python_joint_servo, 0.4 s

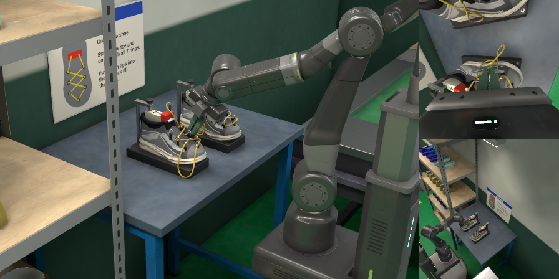R joints -25 -2 112 -16 46 124, 428 55 110, 47 0 -88, -88 -1 -47, 4. Torso joints 302. Base. Camera -530 1361 859, 51 -74 -44, -82 -58 3
arm.servo_j([-0.440, -0.037, 1.954, -0.280, 0.796, 2.158])
arm.gripper.move(0.004)
torso.move(0.302)
base.move(0.000, 0.000, 0.000)

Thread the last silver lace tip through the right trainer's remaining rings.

arm.servo_j([-0.452, -0.035, 1.954, -0.285, 0.796, 2.173])
arm.gripper.move(0.000)
